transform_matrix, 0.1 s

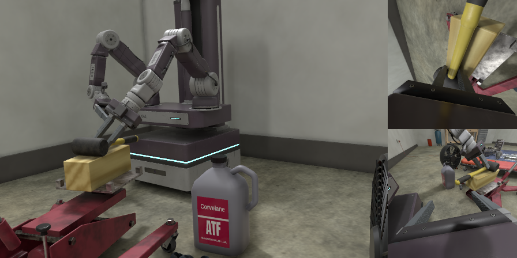R 373 -35 359, 23 88 -41, 97 -16 20, 110. L 655 216 335, 65 -26 -71, -24 82 -52, 32. Camera 1341 1178 560, -76 -63 -17, -63 77 -5
right matrix: -0.109 0.968 0.226 0.373 0.445 -0.156 0.882 -0.035 0.889 0.197 -0.413 0.359; gripper: 0.110
left matrix: -0.717 -0.240 0.654 0.655 -0.514 0.817 -0.263 0.216 -0.471 -0.525 -0.709 0.335; gripper: 0.032

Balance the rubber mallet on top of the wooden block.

right matrix: -0.110 0.968 0.226 0.373 0.445 -0.156 0.882 -0.035 0.889 0.197 -0.413 0.359
left matrix: -0.718 -0.240 0.653 0.651 -0.513 0.816 -0.265 0.217 -0.470 -0.525 -0.709 0.338
